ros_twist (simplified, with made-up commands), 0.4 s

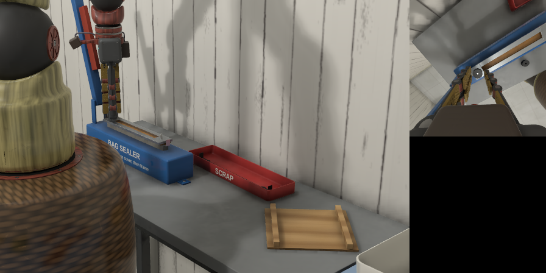R 391 434 110, 0 -1 -100, -38 -93 1, 34. Camera -273 -989 576, 52 79 -33, 84 -55 0

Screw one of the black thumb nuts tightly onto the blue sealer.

twist: {linear: {x: 0.004, y: 0.001, z: -0.001}, angular: {x: 0.00, y: 0.01, z: 1.76}}
gripper: {position: 0.034}
